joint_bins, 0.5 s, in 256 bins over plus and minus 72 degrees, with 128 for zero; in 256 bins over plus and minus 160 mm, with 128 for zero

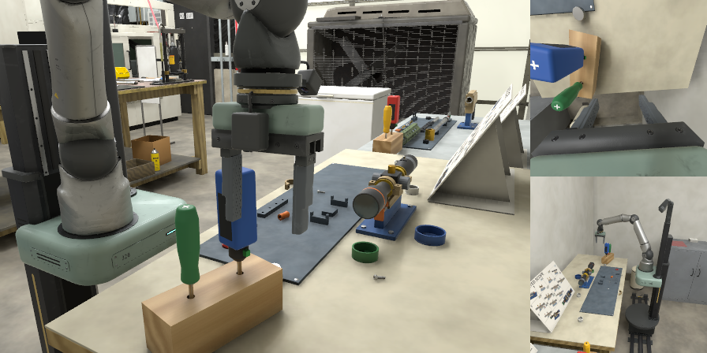R joints 40 28 33 83 -21 71 -95, 570 -180 200, 2 -9 -100, 100 2 2, 72. Torso joints 469. Base. Camera 791 -551 378, -49 82 -30, 86 51 -2

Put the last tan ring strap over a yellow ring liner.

135 98 140 153 144 115 112 168 128 128 128 128
